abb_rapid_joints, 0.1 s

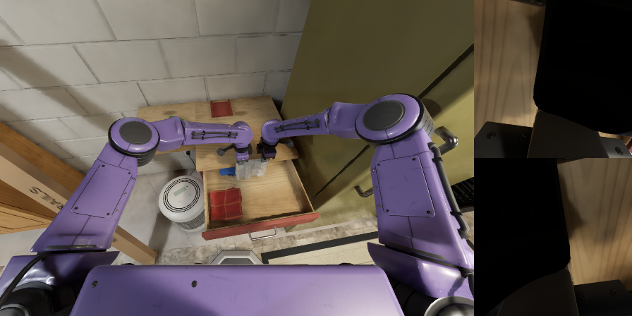R joints 112 12 32 82 -39 -50 -42, 566 -124 904, 7 2 -100, 99 14 7, 3. L joints 97 2 57 69 -54 -69 0, 549 -13 905, 7 -3 -100, -99 -15 -7, 3. Torso joints 824. Base. Head 0 54. Camera 123 12 1531, 58 -1 -81, 0 -100 1
T_ROB_R: MoveAbsJ [112.3,11.8,32.1,82.0,-39.0,-50.1,-41.7], vmax, fine, tool0;
T_ROB_R: g_MoveTo 2.7;
T_ROB_L: MoveAbsJ [97.0,2.0,56.5,69.4,-54.3,-69.5,-0.3], vmax, fine, tool0;
T_ROB_L: g_MoveTo 2.7;
Set_torso [824.4];
Set_base [0.0,0.0,0.0];
Set_head [-0.1,54.4];

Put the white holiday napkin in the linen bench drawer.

T_ROB_R: MoveAbsJ [112.3,11.8,32.0,82.0,-39.0,-50.1,-41.6], vmax, fine, tool0;
T_ROB_R: g_MoveTo 0.0;
T_ROB_L: MoveAbsJ [97.0,2.0,56.5,69.4,-54.3,-69.6,-0.3], vmax, fine, tool0;
T_ROB_L: g_MoveTo 0.2;
Set_head [-0.1,54.2];
